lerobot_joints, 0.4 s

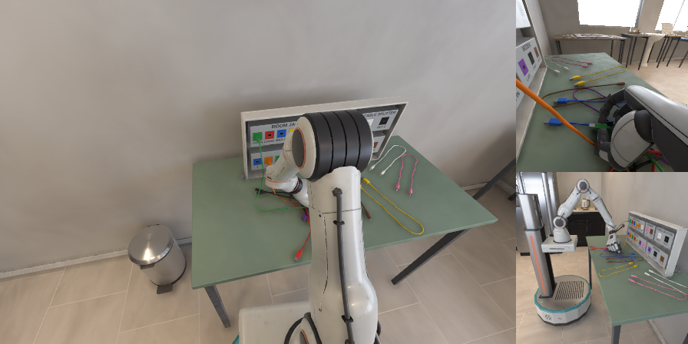R joints -3 31 116 -82 64 166, 596 -165 -1, 45 -27 -85, -50 -87 1, 0, tips 23 58 153, 33 85 155, 9 61 96, -14 57 86, -30 57 77. Torso joints 461. Base. Camera 23 149 731, 71 -7 -70, -10 -100 0
{"j1.pos": -3.4, "j2.pos": 31.1, "j3.pos": 116.2, "j4.pos": -82.0, "j5.pos": 64.1, "j6.pos": 166.5, "grip.pos": 0, "thumb_x.pos": 22.6, "thumb_y.pos": 58.0, "thumb_z.pos": 153.0, "index_x.pos": 33.2, "index_y.pos": 84.6, "index_z.pos": 155.3, "middle_x.pos": 8.8, "middle_y.pos": 61.1, "middle_z.pos": 95.9, "ring_x.pos": -13.7, "ring_y.pos": 57.1, "ring_z.pos": 85.7, "little_x.pos": -29.8, "little_y.pos": 56.9, "little_z.pos": 77.1, "t1.pos": 460.9, "forward.pos": 0.0, "left.pos": 0.0, "turn_left.pos": 0.0}

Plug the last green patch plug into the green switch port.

{"j1.pos": -3.4, "j2.pos": 31.3, "j3.pos": 116.2, "j4.pos": -82.3, "j5.pos": 64.1, "j6.pos": 166.7, "grip.pos": 0, "thumb_x.pos": 28.0, "thumb_y.pos": 81.1, "thumb_z.pos": 138.9, "index_x.pos": 30.2, "index_y.pos": 61.6, "index_z.pos": 142.3, "middle_x.pos": 8.8, "middle_y.pos": 62.3, "middle_z.pos": 90.3, "ring_x.pos": -14.7, "ring_y.pos": 58.6, "ring_z.pos": 80.4, "little_x.pos": -30.2, "little_y.pos": 58.6, "little_z.pos": 73.0, "t1.pos": 460.9, "forward.pos": 0.2, "left.pos": 0.1, "turn_left.pos": 0.0}
